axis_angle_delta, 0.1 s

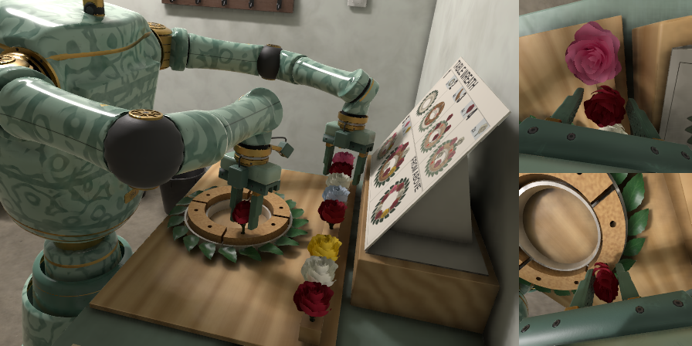R 452 -80 81, -4 -12 -99, 93 -38 0, 33. L 612 207 72, -5 -11 -99, 93 -38 0, 70. Base. Camera 647 -760 523, -22 87 -44, 96 26 5

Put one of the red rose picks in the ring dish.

right position: 0.0 0.0 -1.1; rotation: 0.73 -0.54 -0.42 0.1; gripper: 3.1
left position: 0.1 0.0 -0.7; rotation: 0.12 -0.98 -0.16 0.2
base: 0.0 0.0 0.0
